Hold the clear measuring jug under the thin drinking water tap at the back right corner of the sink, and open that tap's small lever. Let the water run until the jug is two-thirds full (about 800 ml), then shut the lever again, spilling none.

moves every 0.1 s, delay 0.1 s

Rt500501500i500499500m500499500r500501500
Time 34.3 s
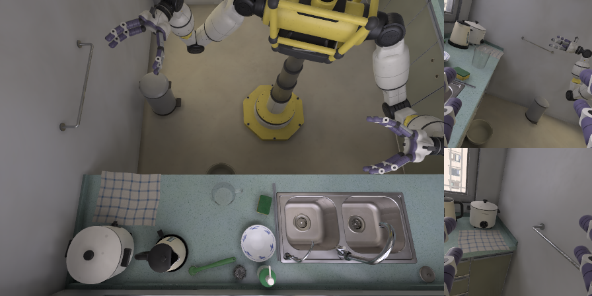C573 R396738438451507413415475547202t529383735i529616735m471616735r471384735e451845542 L668768335400507505502460592202t529617735i529383734m471383734r471617734e761842416

R501501498t500503501i500496501m500496501r500504501 L498500499
R503503495500499500500t500511503i500483505m500483505r500517505 L496501496502499500500
R506506489501497499500t500505501i500493502m500493502r500507502 L490502490504497501500
R510509484501495499500t500511503i500484504m500484504r500516504 L484503485506495502500
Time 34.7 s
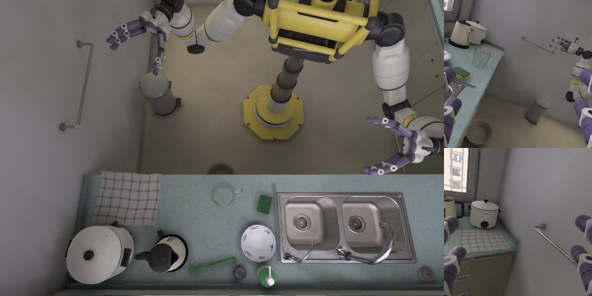C573 R397739436451507413414475546190t529391737i529606738m471606738r471394738e452845542 L666768333400507504501458591202t529617735i529383734m471383734r471617734e761842416

R514513477502493499500t500498499i500502499m500502499r500498499 L477504478508493502500
R519517470502491498500t500505501i500492501m500492501r500508501 L471505472510490503500
R522519465502490498500t500492497i500512496m500512496r500487496 L467506468511488503500
R524521462502489498500i500511496m500511496r500489496e503504493 L464506466512487504500
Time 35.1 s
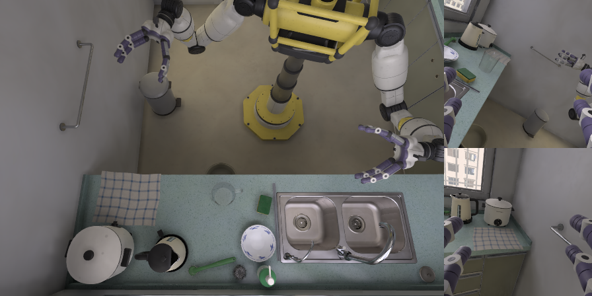C573 R404745425461511409410476536180t529395737i529600739m471600739r471400739e452845542 L656769323400504495494446584202t529617735i529383734m471383734r471617734e757844414

R524522460503488498500e502503492 L464506465513487504500
R524523459503488497500e501501492 L463508463513486504500e477509497
R524521461502488497500e500501492 L466508463512486504500e476509497
R525522461502487497500e499501491 L467509461513486504500e477508495
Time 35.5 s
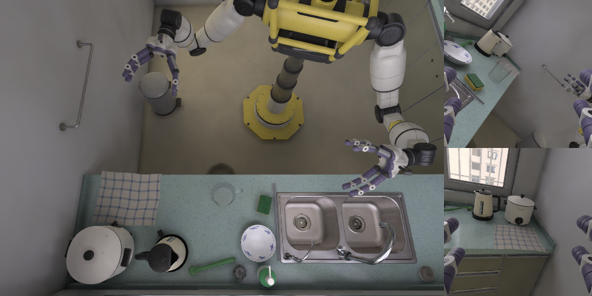C573 R415754407476516404405478520200t529387735i529612735m471612735r471388735e453846539 L640772307402502480484431570202t529617735i529383735m471383735r471617735e749846411

R524522460503488498500e497500490 L468510460513486504500e477506494
R524522461503488498500 L469511460512486503500e475505493
R526522460502488497500 L469512459512486503500e472504491
R524522460502488497500 L471513458512487503500e471503490
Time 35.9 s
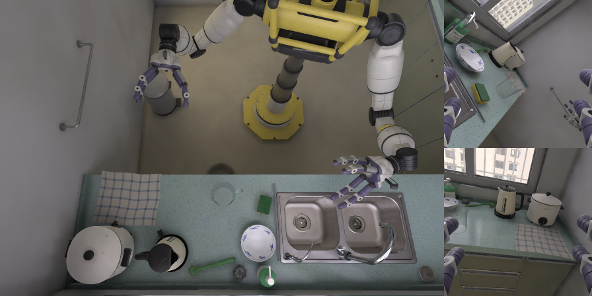C573 R426764390493521402402480503200t529387735i529613734m471613734r471388735e451846534 L627777289407503464478418552202t529617735i529383735m471383735r471617735e738847406

R525522460502488498500 L472513458512487503500e468502489
R524521460502488498500 L473513457512486503500e466502489
R523522460502488497500 L473514458512486503500e464501489
R524522459503488497500 L473514458512487503500e460499488
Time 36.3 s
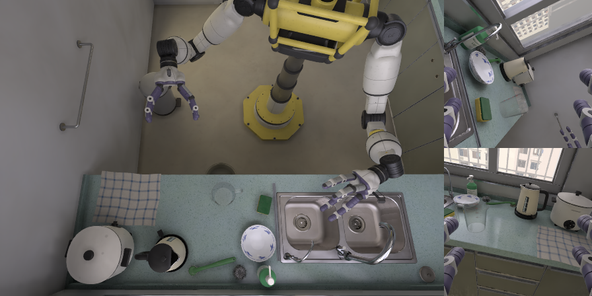C573 R438774373510524404402484486200t529387735i529613734m471613734r471388735e450845527 L615782270413506451475408532202t529617735i529383735m471383735r471617735e725847400

R524521460502489497500 L474513459511488502500e458497488
R525521459502489497500 L475513460511488502500
R524522459502489497500 L478511465510488502500
R523522459502489498500e501497467 L483509472508490501500
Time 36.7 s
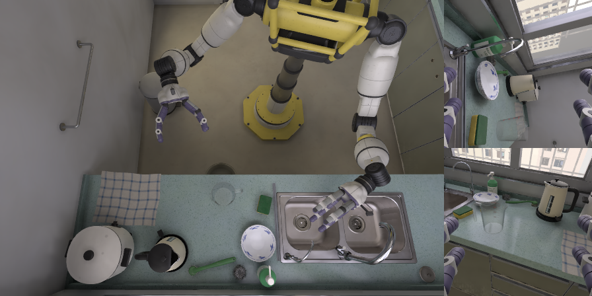C573 R449783355527528408406489469200t529387735i529613734m471613734r471388735e448843516 L604788252420512441476404512202t529617735i529383735m471383735r471617735e709844393

R524522460502489498500e504498464 L488506480505493500500
R525522459503490498500e504496463 L492504487503495500500
R524521459503490497500e505495463 L497503493502496500500
R525520459502490497500e506494461 L499500498
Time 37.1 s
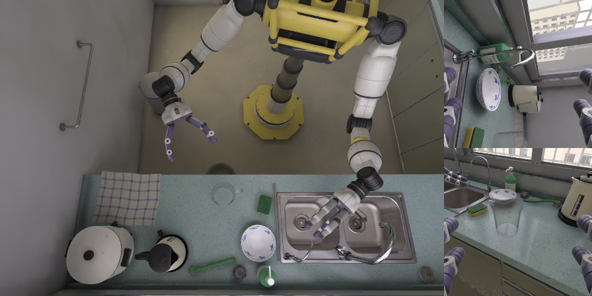C573 R461793338543530415412493453200t529387735i529613734m471613734r471388735e448841501 L600791244425516436477403503202t529617735i529383735m471383735r471617735e700842390

R524522459502490498500e508494460
R524522459503491498500e510493459
R523520461502493499500e511493462
R522518466502495499500e512495469
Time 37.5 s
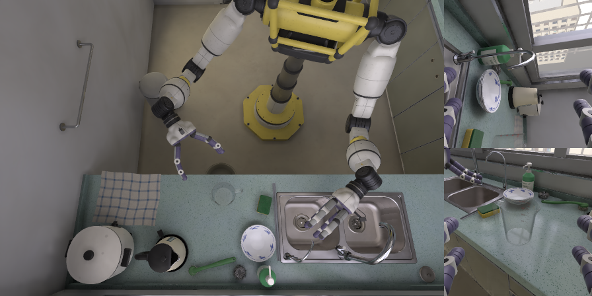C573 R472802321558531424421498439200t529387735i529613734m471613734r471388735e451838484 L600791243426516435477403502202t529617735i529383735m471383735r471617735e698842390

R520517470501497499500
R520517472501499500500
R520516474
R518513477
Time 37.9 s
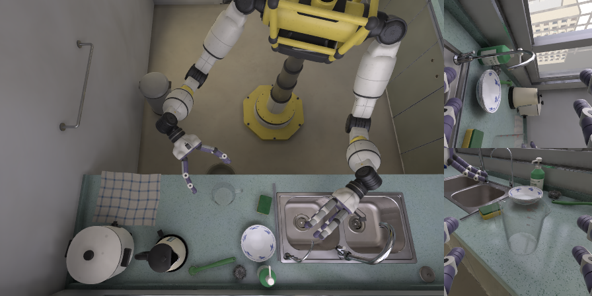C573 R481810309563532429425500434200t529387735i529613734m471613734r471388735e456836472 L600791243426516434477403502202t529617735i529383735m471383735r471617735e698842390

R514510483
R508507490
R504503495
hold
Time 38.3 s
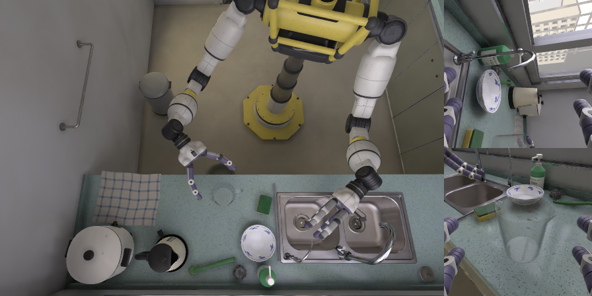C573 R486814303562532428424500435200t529387735i529613734m471613734r471388735e460836467 L600791243426516435477403502202t529617735i529383735m471383735r471617735e698842390

hold
hold
R501502497e505502497
R504504493499500499500
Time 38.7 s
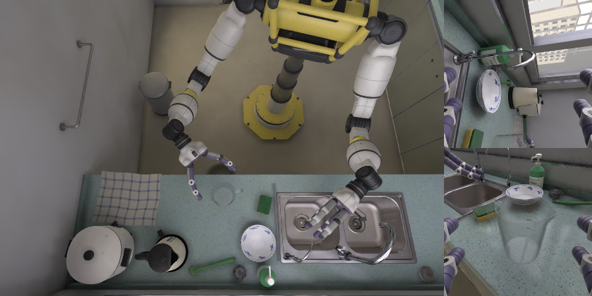C573 R486814302561532428424500435200t529387735i529613734m471613734r471388735e461836467 L600791243426516435477403502202t529617735i529383735m471383735r471617735e698842390

R509508487498500498500
R511511482498500498500t500507500i500494500m500494500r500506500
R513513478498500498500t500513500i500488500m500488500r500512500
R514514476497501498500i500488500m500488500r500512500
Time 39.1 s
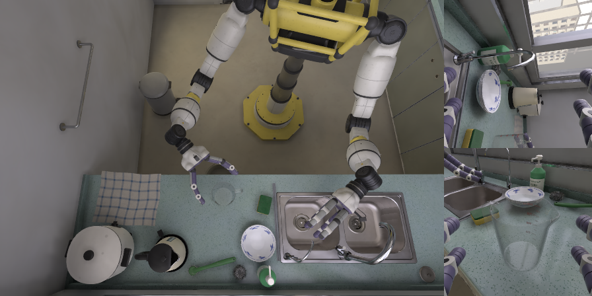C573 R490818296563529428424500435191t529392735i529608735m471608735r471392735e465837464 L600791243426516435477403502202t529617735i529383735m471383735r471617735e698842390

R513513478497501498500t500507500i500489500m500489500r500511500
R513512481498501499500t500504500i500489500m500489500r500511500
R509509485498502499500t500505500i500495500m500495500r500504500
R506506490t500506500i500495500m500495500r500504500e511504496
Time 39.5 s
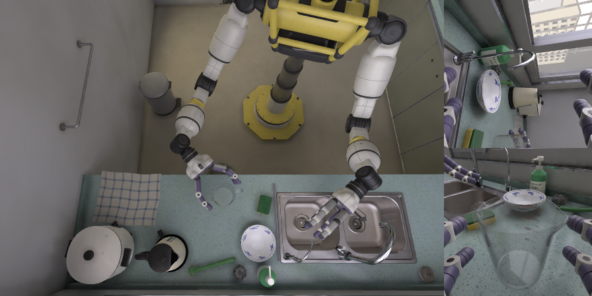C573 R496823287564524427425500434165t529403735i529593735m471593735r471407735e471837458 L600791243426516435477403502202t529617735i529383735m471383735r471617735e698842390

R502503496t500498500i500496500m500496500r500504500
Rt500505501i500483501m500483501r500517501
Rt500504500i500499500m500499500r500501500
Rt500507500i500496501m500496501r500504501
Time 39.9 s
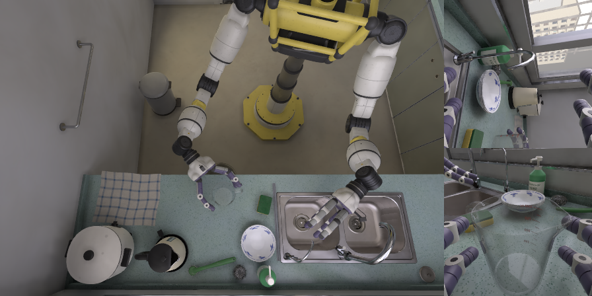C573 R497824285563523426424500435150t529407736i529583735m471583735r471417735e474838456 L600791243426516435477403502202t529617735i529383735m471383735r471617735e698842390

Rt500503499i500496499m500496499r500504499
Rt500510499i500490499m500490499r500510499
Rt500512499i500490499m500490499r500510499
Rt500512500i500488500m500488500r500512500
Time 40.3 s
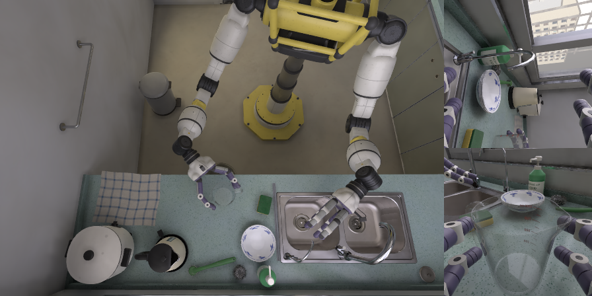C573 R497824285563523426424500435134t529417735i529577734m471577734r471423734e474838457 L600791243426516435477403502202t529617735i529383735m471383735r471617735e698842390

Rt500508500i500487500m500487500r500512500
Rt500506500i500488500m500488500r500512500
Rt500507500i500488500m500488500r500512500
Rt500511500i500501500m500500501r500499500
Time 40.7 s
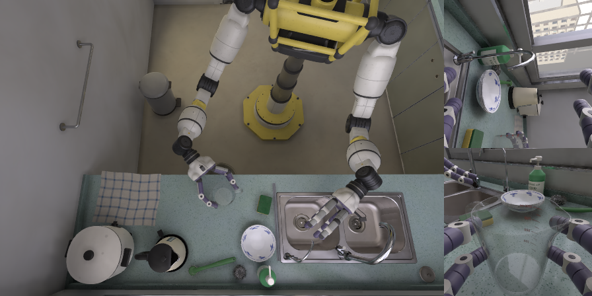C573 R497824285563523426424500435111t529428734i529565734m471563734r471434734e474838457 L600791243426516435477403502202t529617735i529383735m471383735r471617735e698842390

Rt500512500m500501500r500499500
Rt500507500i500486499m500486499r500513499
Rt500513499i500468496m500470495r500527497
Rt500521497i500457492m500458492r500536494
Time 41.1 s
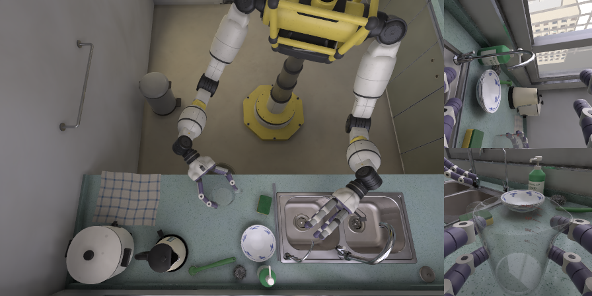C573 R497824285563523426424500435106t530434735i529565735m471563735r471436734e474838457 L600791243426516435477403502202t529617735i529383735m471383735r471617735e698842390

R500499500i500460492m500461492
R500496500i500462492
R500490500m500463492
R500481500
R501473500 L500500499
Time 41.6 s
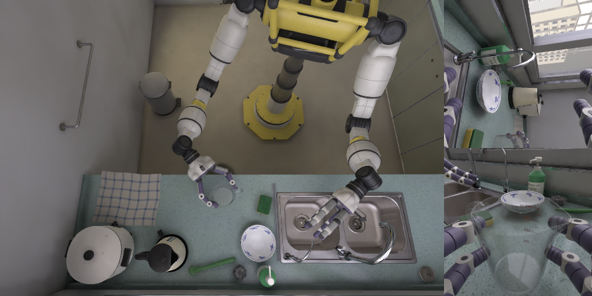C573 R497822285563523426424500435104t530434735i529563734m471561735r471436734e473838456 L600791243426516435477403502202t529617735i529383735m471383735r471617735e698842390

R504466499e496490491 L499500496
R511465498500499500500e499490489 L498500493
R526473496500498500500e505494488 L495499486501499500500
R540485494500498501500e511499489 L492499479502499499500
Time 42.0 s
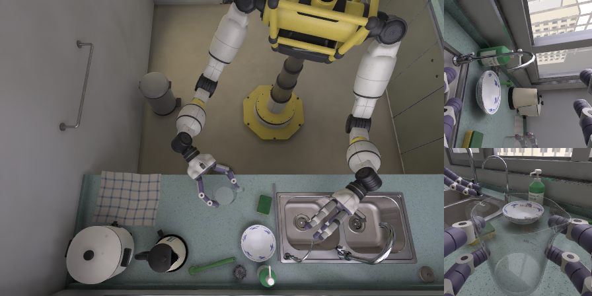C573 R499809285563523426424500435104t530434735i529563734m471561734r471436734e472834453 L599791242426516435477403503202t529617735i529383735m471383735r471617735e698841389

R549494491500498501500e518503489 L490499473502499499500
R553498491500498501500e521503489 L489498468502498499500
R553499492500498501500e522503489 L488499467502498499500
R553499492e522503489 L487498467502498499500
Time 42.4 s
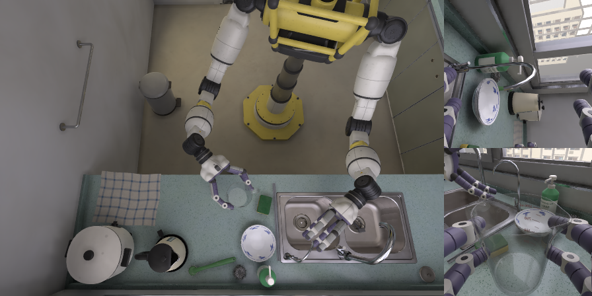C573 R519805282565525428426499433104t530434735i529563734m471561734r471436734e478834448 L595791230427518434476403500202t529617735i529383735m471383735r471617735e693834381

R554499491500498500500e523502488 L488499467503497499500
R553500491500498501500e523500487 L490499468502497498500
R553499491500498501500e524499487 L491498471502497498500
R553499491501498501500e524499487 L494499473
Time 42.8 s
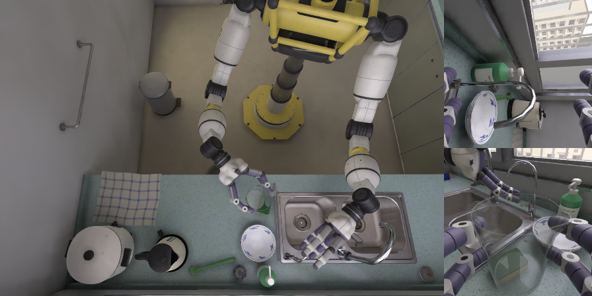C573 R541805278566527430427499431104t530434735i529563734m471561734r471436734e488835443 L590790216428521434475403496202t529617735i529383735m471383735r471617735e687822372

R554500491501498501500e525497486 L496500475501498500500
R552501490501498501500e524495485 L498502476501499500500
R549502486501497501500e524490482 L498500476
R543504481501496503500e521484478 L499500478
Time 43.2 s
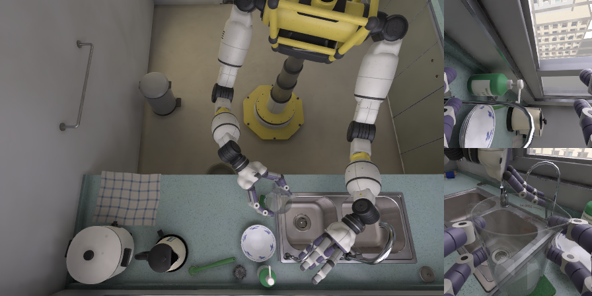C573 R564805274567529432429498429104t530434735i529563734m471561734r471436734e498833437 L588790205428523434475403494202t529617735i529383735m471383735r471617735e683812365

R532507476502495504500e517476473 L499501483501499500500
R524509471503495505500 L500501489
R515512465504494506500
R509512464504494506500
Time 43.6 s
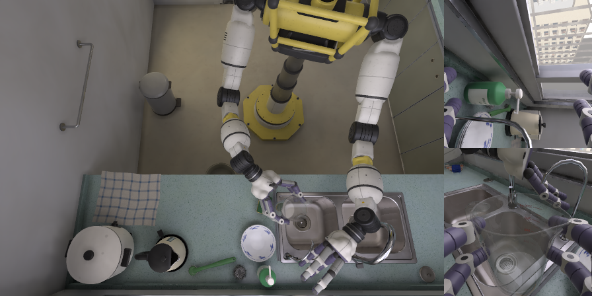C573 R580808265571534438435497424104t530434735i529563734m471561734r471436734e506823426 L588790197428523435475403493202t529617735i529383735m471383735r471617735e681803361

R504509467504496506500
R502507470503499505500 L500500500
R503504474502501504500
R503502475501502504500
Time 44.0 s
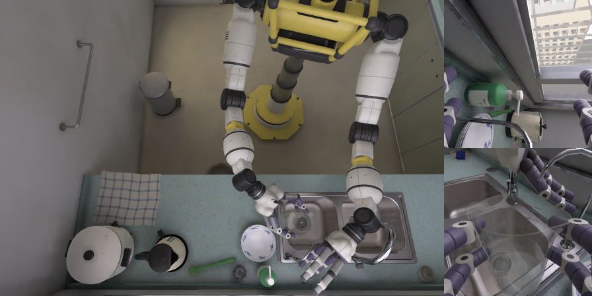C573 R584813251574541447443497418104t530434735i529563734m471561734r471436734e512802411 L588791197428523434475403493202t529617735i529383735m471383735r471617735e680803361

R504500475501502504500
R503500476501502504500
R502500481
R501500487
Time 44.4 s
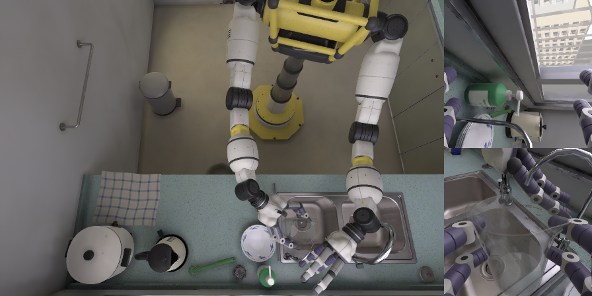C573 R586814241573544448444496418104t530434735i529563734m471561734r471436734e519783403 L588791197429523434475403493202t529617735i529383735m471383735r471617735e681804361

R499500493
hold
hold
R499501499500501501500
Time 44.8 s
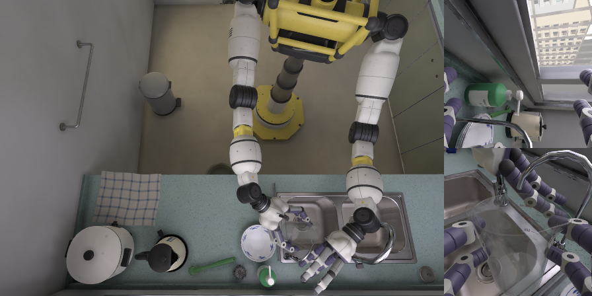C573 R586814238572546447442496418104t530434735i529563734m471561734r471436734e523776400 L588791197429523434475403493202t529617735i529383735m471383735r471617735e680804361

L500500500
L500504500
L500508499500500501500
L501515498501499502500
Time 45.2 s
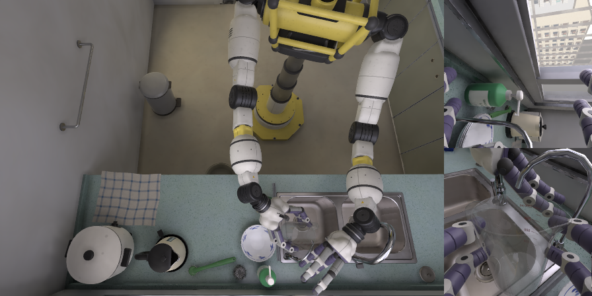C573 R586814237571546446442495419104t530434735i529563734m471561734r471436734e522776400 L588791197429523434475403493202t529617735i529383735m471383735r471617735e681804361

L501520499501499503500
L501518504499500503500
L502513510496502504500
L503505515494503504500
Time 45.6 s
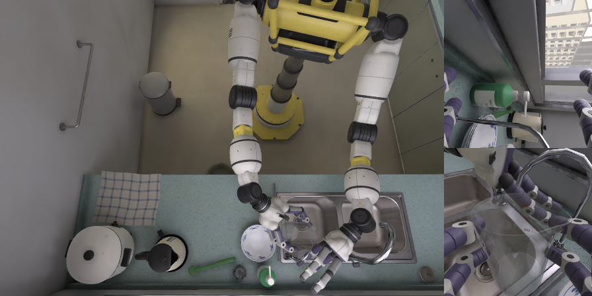C573 R586814237571546446442495419104t530434735i529563734m471561734r471436734e522777400 L588798197428521434478403493202t529617735i529383735m471383735r471617735e681807363

L503501518493504503500e504522513
L502498519493505503500e504520513
L502498519493506503500e504517511
L502500518494505503500
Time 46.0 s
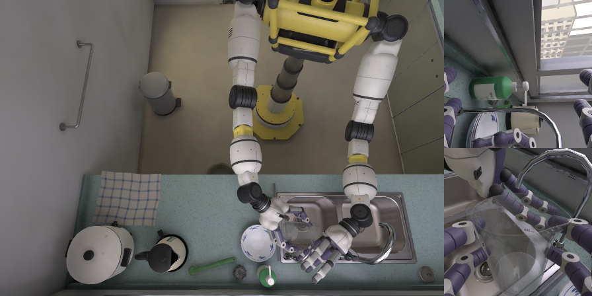C573 R586814237571546446442495419104t530434735i529563734m471561734r471436734e522776400 L589799204424512436482402503202t529617735i529383735m471383734r471617735e683817369

L501500516496504503500
L500501513
R501499500 L501501510500502502500
L503501507500502502500
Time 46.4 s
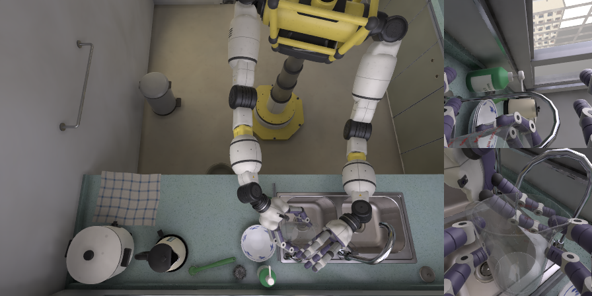C573 R586814237571546446442495419104t530434735i529563734m471561734r471436734e522776400 L590798211421506439485402510202t529617735i529383735m471383734r471617735e685823373

L506500506500501502500m500501500
L510501506499499502500
L513502508499498502500
L511506510
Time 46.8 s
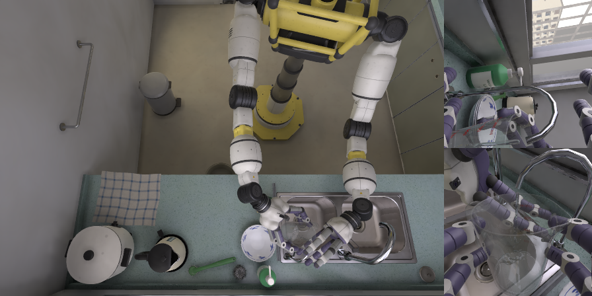C573 R586814237571546446442495419104t530434735i529563734m471561734r471436734e523776400 L592799214421504439487401511202t529617735i529383735m471384735r471617735e686827376

L506511510m500499500
R499500500 L501514509499500501500
L498515507
L494512503500501501500e493503504
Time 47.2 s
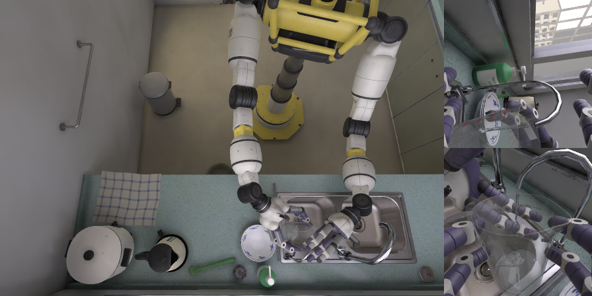C573 R586814237571546446442495419104t530434735i529563734m471561734r471436734e523776400 L596803218422503438488401511202t529617735i529383735m471383734r471617735e689833381

L490508500500502500500
L490504497500502500500
L492502497
hold
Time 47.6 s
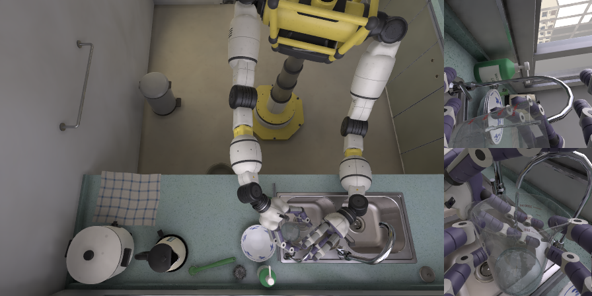C573 R586814237571546446442495419104t530434735i529563734m471561734r471436734e523776400 L592806219421502439489401512202t529617735i529383735m471383734r471617735e686833381

hold
hold
R500499500
hold
